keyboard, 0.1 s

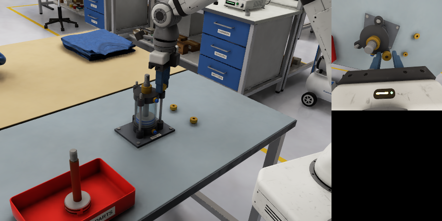R 18 448 928, 0 100 0, 41 0 91, 32. Camera 611, 3 50 87, 100 -7 0

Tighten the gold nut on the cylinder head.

> q13
